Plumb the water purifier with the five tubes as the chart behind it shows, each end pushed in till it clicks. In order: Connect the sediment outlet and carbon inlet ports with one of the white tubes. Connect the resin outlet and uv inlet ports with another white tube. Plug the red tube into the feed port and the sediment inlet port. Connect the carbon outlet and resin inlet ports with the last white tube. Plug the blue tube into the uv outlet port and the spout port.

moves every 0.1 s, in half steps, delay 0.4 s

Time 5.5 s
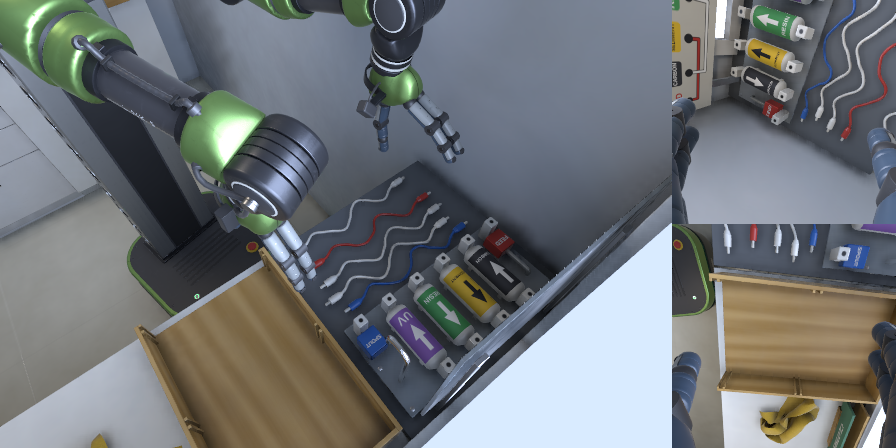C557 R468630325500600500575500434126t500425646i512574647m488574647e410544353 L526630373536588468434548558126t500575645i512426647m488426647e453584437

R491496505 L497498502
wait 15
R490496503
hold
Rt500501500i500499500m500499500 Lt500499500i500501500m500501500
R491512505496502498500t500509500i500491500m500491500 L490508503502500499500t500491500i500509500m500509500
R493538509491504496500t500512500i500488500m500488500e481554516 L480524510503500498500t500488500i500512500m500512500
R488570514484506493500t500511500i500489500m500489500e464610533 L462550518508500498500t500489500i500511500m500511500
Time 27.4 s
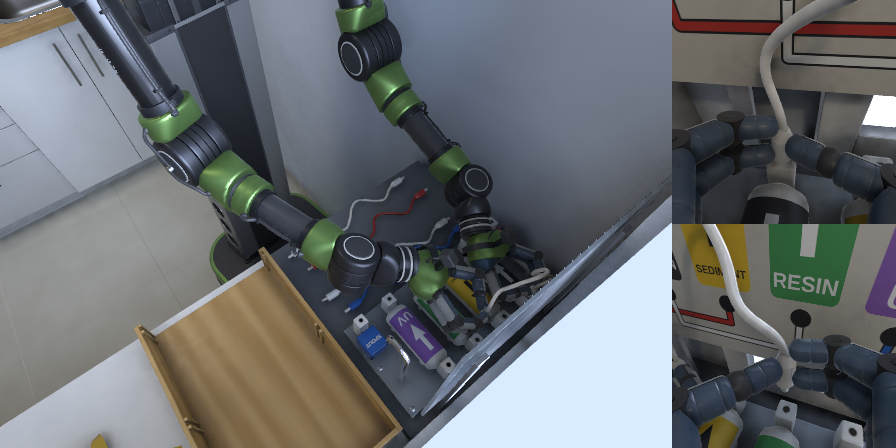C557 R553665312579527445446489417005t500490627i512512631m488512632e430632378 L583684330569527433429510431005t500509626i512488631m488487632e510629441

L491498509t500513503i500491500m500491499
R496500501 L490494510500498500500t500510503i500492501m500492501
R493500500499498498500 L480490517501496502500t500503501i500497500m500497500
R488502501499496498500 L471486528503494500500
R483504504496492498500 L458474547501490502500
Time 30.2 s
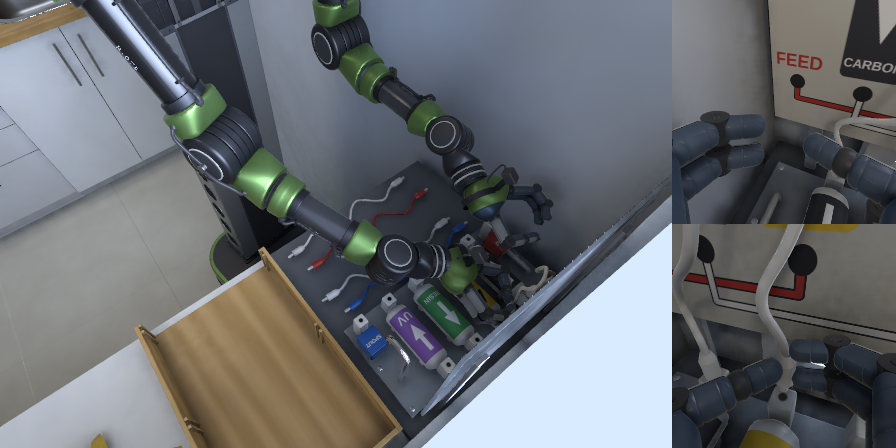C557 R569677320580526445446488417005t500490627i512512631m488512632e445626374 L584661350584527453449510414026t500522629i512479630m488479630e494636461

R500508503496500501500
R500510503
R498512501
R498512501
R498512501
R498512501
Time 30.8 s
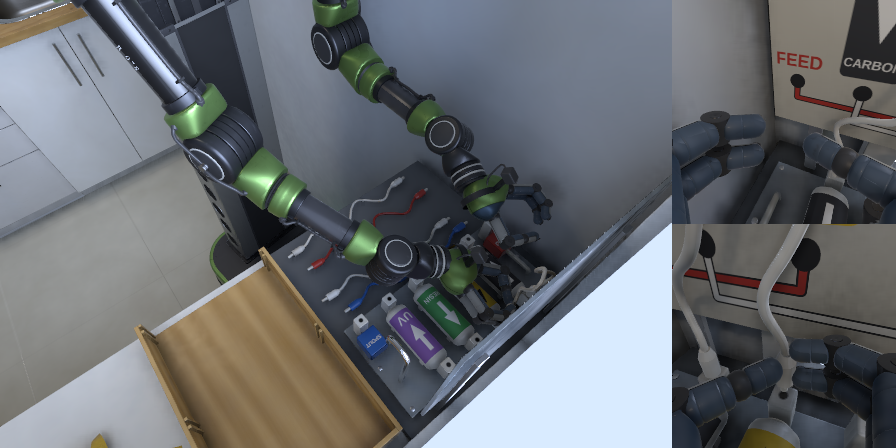C557 R569679320580525445446487417005t500490627i512512631m488512632e446626373 L584661350584527453449510414026t500522629i512479630m488479630e494636461

R498512501
R498514501
R497516502t500513492i500487492m500486491
R496520501t500514490i500485491m500484490
R496520501t500516489i500484490m500483489
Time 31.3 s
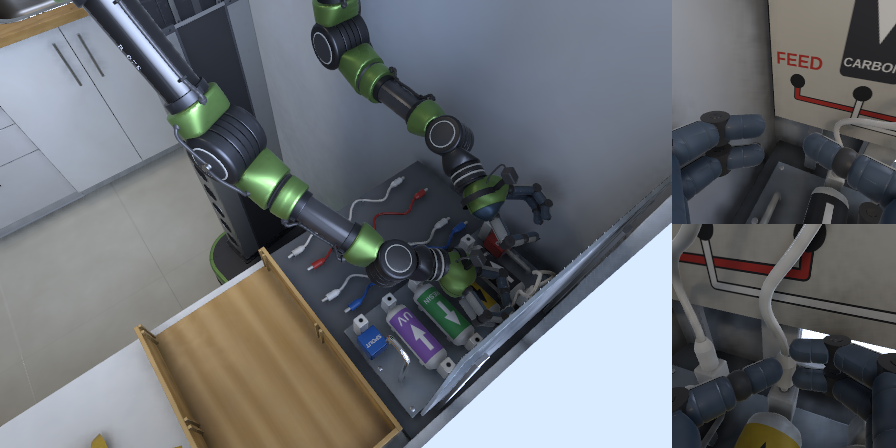C557 R569681320580525445446487417005t500490627i512512631m488512632e447625373 L584661350584527453449510414026t500522629i512479630m488479630e494636461

R494522502
R494526502
R492528503
R494526502
R492530503
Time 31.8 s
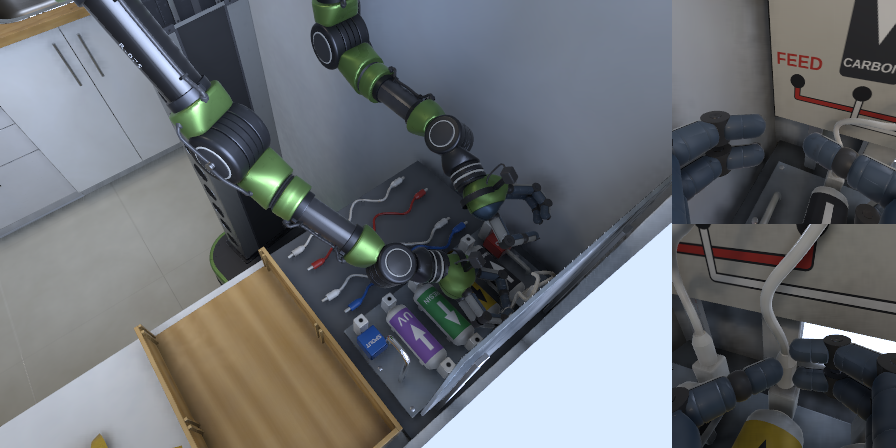C557 R570683320580524445446487417005t500491627i512512631m488513632e450624371 L584661351584527453449510414026t500522629i512479630m488479630e494636461

R500500500500500500500
R500500500
hold
hold
hold
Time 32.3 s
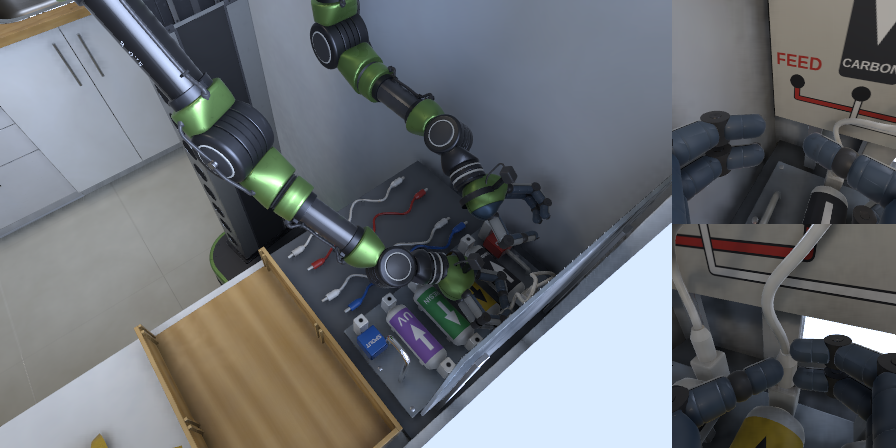C557 R570684320580523445446487417005t500491626i512512631m488513632e452622370 L583661351584527453449510414026t500522629i512479630m488479630e494636460

hold
hold
Rt500512492i500487492m500485491 L498500501
R498500501t500502498i500496496m500495495
R497500502t500491502i500505499m500505498 L497500502502500499500
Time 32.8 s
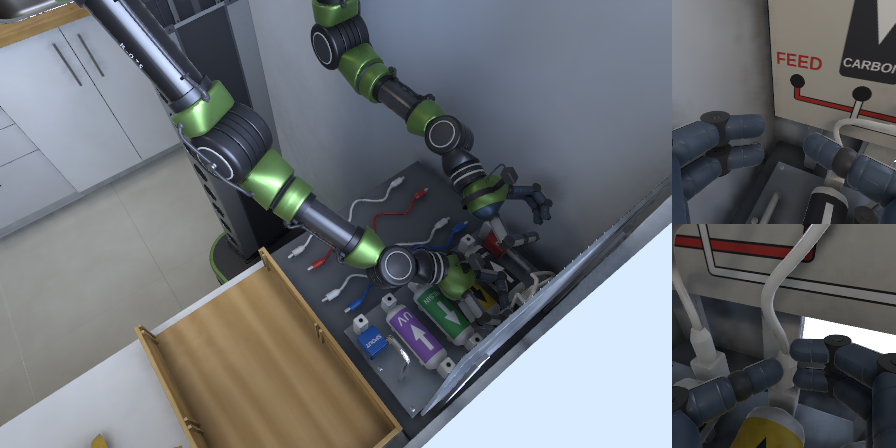C557 R570684320580524445446487417005t500491626i512512631m488513632e451623371 L584661350584527453449510414026t500522629i512479630m488479630e494636461

R495500503t500488503i500508500m500508499 L497500502502502499500
R493500505500498503500t500487504i500509500m500509500 L495502503503502500500
R489494508500496503500t500492502m500506500 L493502507504502499500
R477488516501494504500t500498501i500502500m500502500 L483506514510506497500
R460484526499490508500 L475512523518512497500
R431478542497484517500t500501500i500499500 L460524536529520496500
R407474552496480525500 L447534550541526495500
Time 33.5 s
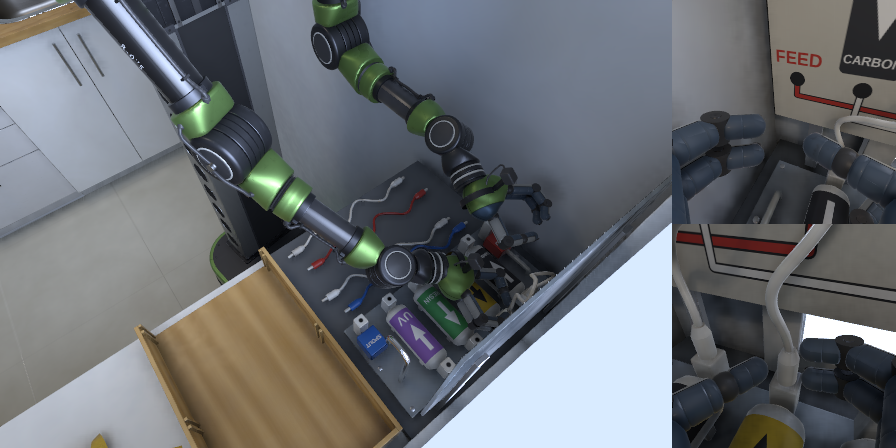C557 R569684321580524445447486416024t500479629i512520631m488520631e450624371 L583662351584528453448511415026t500522629i512479630m488479630e494636461

R386472554496478532500 L440538558545530495500
R377474551494480536500 L440538560548530495500
R373480546491482539500 L443540561549532497500
R373486542490482541500 L444540560552532497500
R372492535488482545500 L445540557552534497500
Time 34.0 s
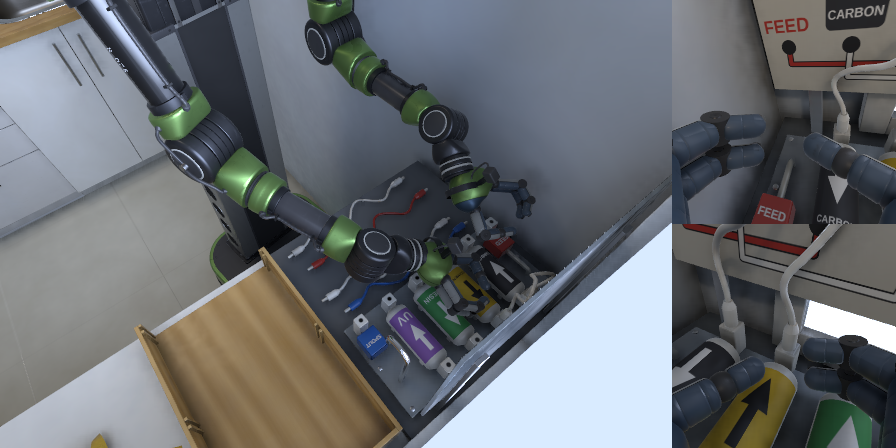C557 R557681329582533453458480412026t500478630i512521631m488521630e435631378 L576667357578535448439528426026t500522629i512479630m488479630e490636466

R373496532488482548500 L446540556552534497500
R373504525486484552500 L450540553555536498500
R375510521485484555500 L453538551559538497500
R382518513483484559500 L457536546561538496500
R393526508483484562500 L461534538561538496500
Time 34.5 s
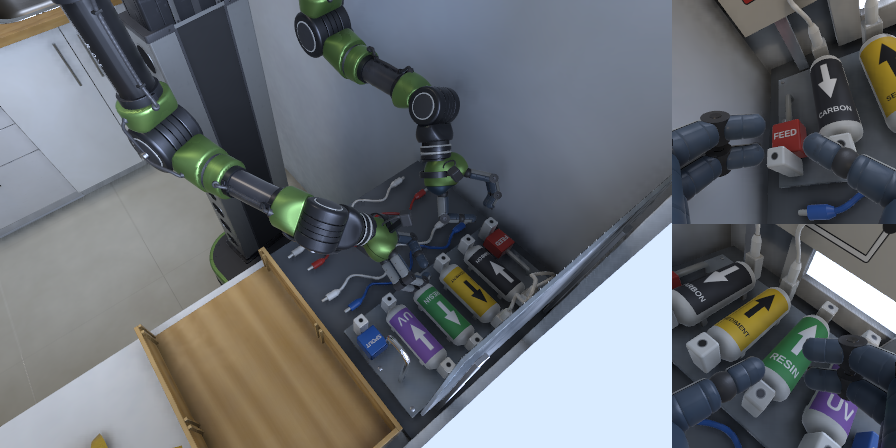C557 R530678338575554462479464409026t500478630i512521631m488521630e414636390 L563676370567552447426552458026t500522629i512479630m488479630e485636473

R407534500481484563500 L468534531561538496500
R420540495481484563500 L473532524562538497500
R437544491481484563500 L480530517562538497500
R451548491481486563500 L484530509561540496500
R469548491481486563500 L490532503563540495500
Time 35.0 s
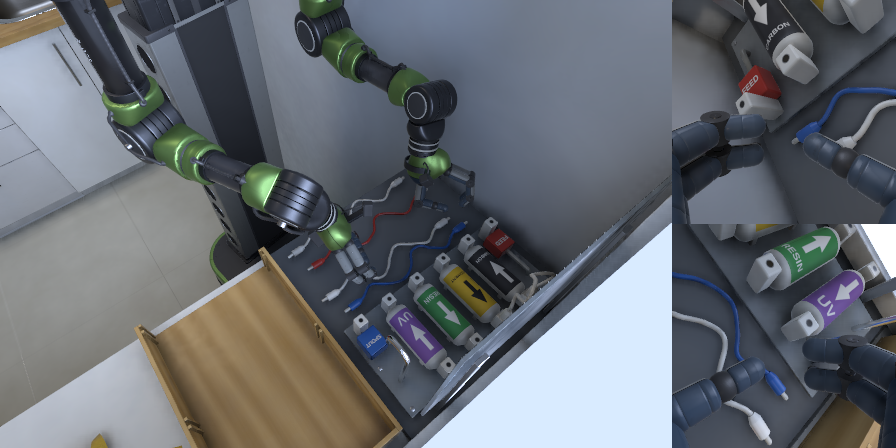C557 R504681342552576461508451413026t500478630i512521631m488521630e405636395 L554684380555571456423563505026t500522629i512479630m488479630e485636474

R484546492480486561500 L494532499560538494500
R495536493482488554500 L498528497551532496500
R502526496486490542500 L499522496539524496500
R503514500493494525500 L500512497525514497500
hold
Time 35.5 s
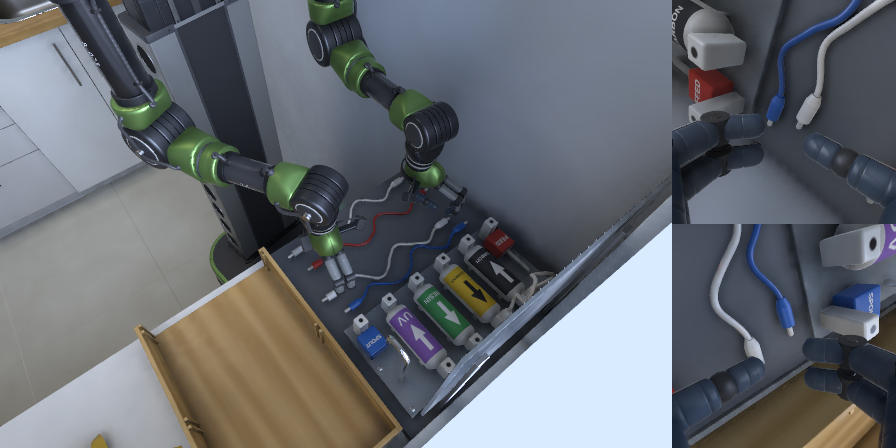C557 R492692339519586453540450423026t500478630i512521631m488521630e410636392 L550692384548585477434552554026t500522629i512479630m488479630e491636463

L498500501
hold
R498498501500500500500
hold
hold
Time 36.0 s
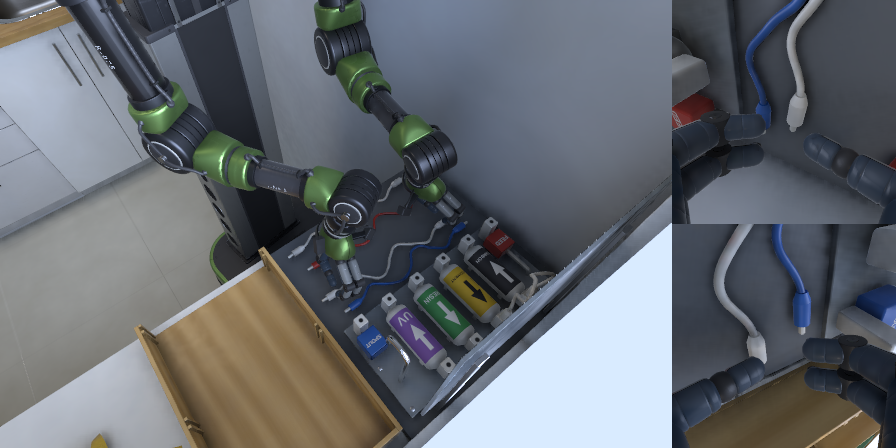C557 R491696338501585447555456429026t500478630i512521631m488521630e421635388 L550696383548587490444539573026t500522629i512479630m488479630e495635454

R500500500 L498500501
R498502501e502494499 L498500501e502494499
Re503484498 Le500484497
Re504472499 L498500501e502472496
Re506464498 Le502464496
Re506460498 L498500501e504460495
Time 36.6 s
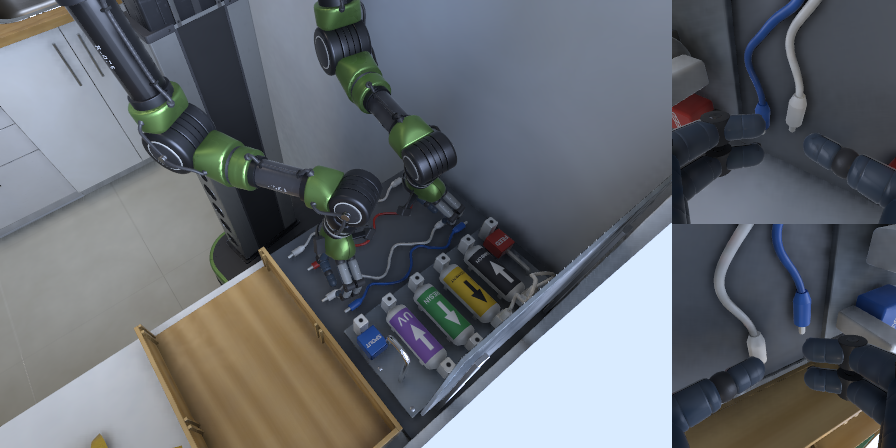C557 R491696338501585448555456429026t500478630i512521631m488521630e421635388 L550696383548587490444539573026t500522629i512479630m488479630e495635453

R500498503e506464498 L498498501e504464495
Re504472499 Le502472496
hold
R498498501
hold
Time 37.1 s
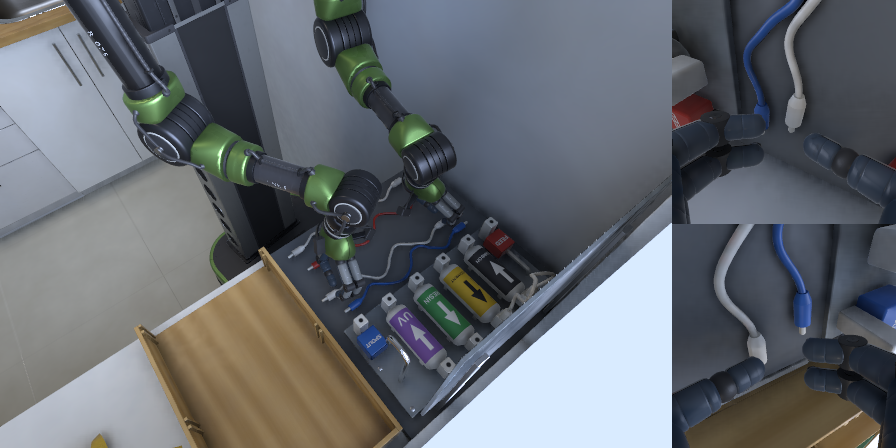C557 R491696338501585447555456429026t500478630i512521631m488521630e421630388 L550696383548587490444539573026t500522629i512479630m488479630e496629453

hold
R491510504519508513500 L499510496519504516500
R484522509536514526500 L500524490538506532500
R486532508540514528500 L502532486542504534500
R491534504532510521500 L502536489534502527500
R494530502523506515500 L498530497520502515500
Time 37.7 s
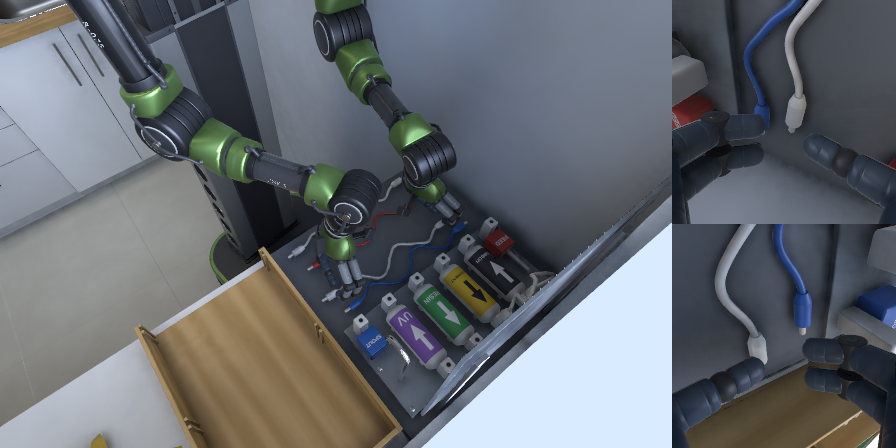C557 R491696338501585448555456429026t500478630i512521631m488521630e423626387 L550696383547587490444539573026t500522629i512479630m488479630e497625451

R495522503518502512500 L497520502
L496510505
R498504504507500503500
hold
hold
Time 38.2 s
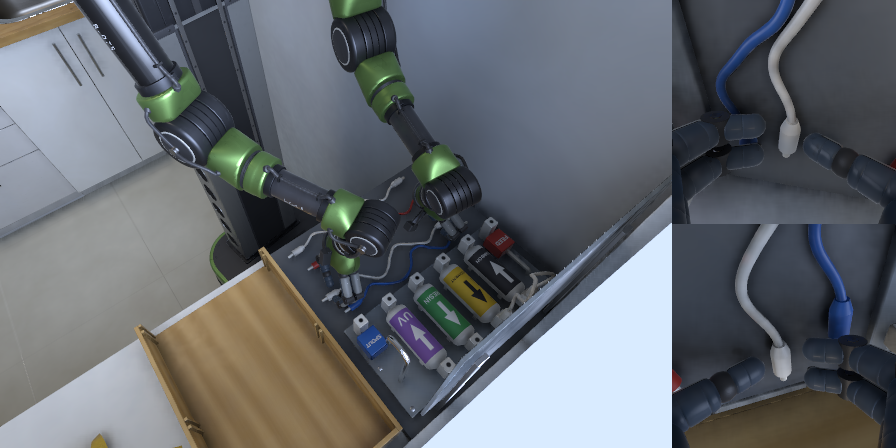C557 R489703340482594470554484418026t500478630i512521631m488521630e435623380 L550704381530595511442509581026t500522629i512479630m488479630e506618433

hold
Ri500500501
L498500501
hold
hold
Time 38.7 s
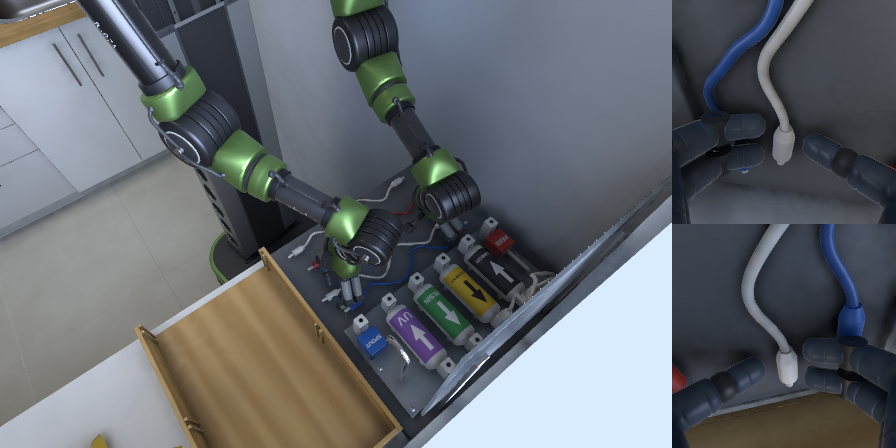C557 R489704340481595474554488417025t500478630i512521630m488521630e436622379 L550704382530595512442509581025t500522629i512479630m488479630e507617432

Ri500500502
hold
R495502503 Lt500501501
R491500509i500501501
R491500511
R493504507
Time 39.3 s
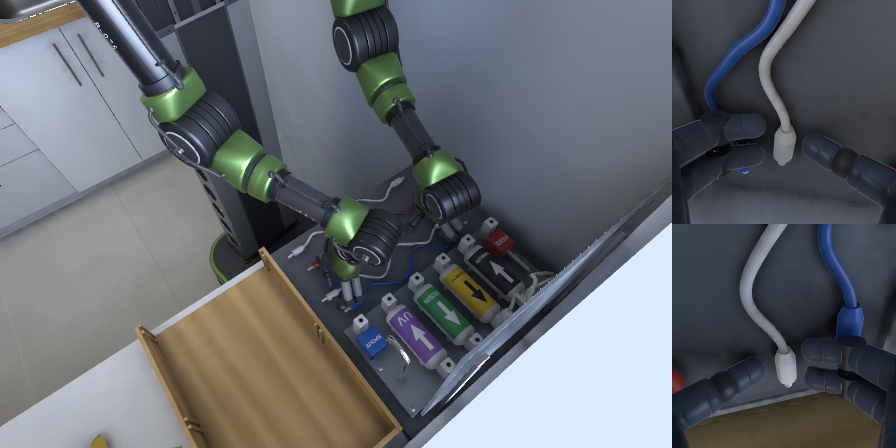C557 R489704340481595473554487417025t500478630i512520630m488521630e436622379 L550704382530595511442509581025t500521629i512479630m488479630e507618432

Ri500500499
hold
hold
Rt500504501i500495500m500495500 Lt500495500i500505500m500505500
hold
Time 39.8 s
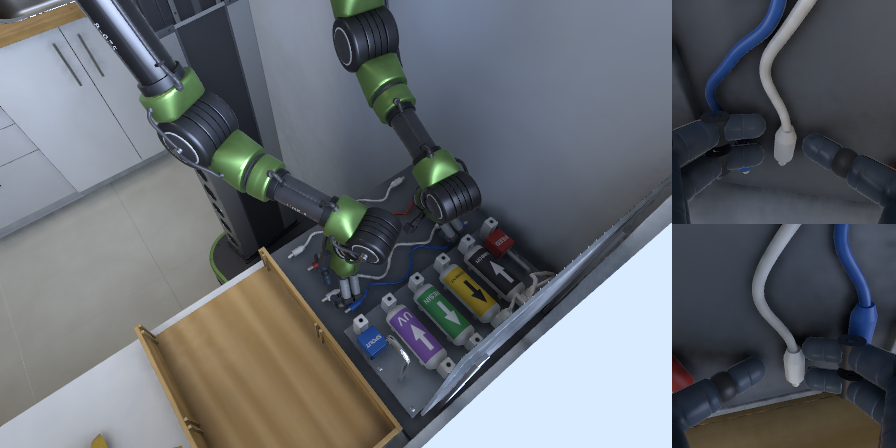C557 R488704341481595474555488417025t500479629i512521632m488521630e435622379 L550704382530595512442508581025t500522629i512479630m488479630e507618432

Rt500504500i500495500m500495500 Lt500495500
Rt500505500i500495500m500495500 Lt500495500i500505500m500505500
Rt500505500i500495500m500495500 Lt500495500i500505500m500505500
R498500501t500505500i500495500m500495500 Lt500495500
Rt500505500i500495500m500495500 Lt500495500i500505500m500502500
Rt500504498i500497498m500497498 Lt500499500i500500501m500501500
